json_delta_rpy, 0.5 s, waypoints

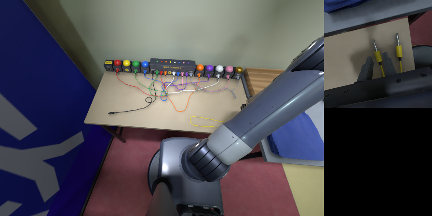R 333 -327 36, 4 -32 -95, -100 -9 -1, 25. Base. Head 5 62. Camera 5 158 729, 47 4 -88, 9 -100 0

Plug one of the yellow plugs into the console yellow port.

{"arm": {"position": {"x": 1.2, "y": 0.2, "z": -22.7}, "rotation": {"roll": -1.8, "pitch": -0.1, "yaw": 0.1}}, "base": {"forward": 0.1, "left": 0.0, "turn_left": 0.0}}
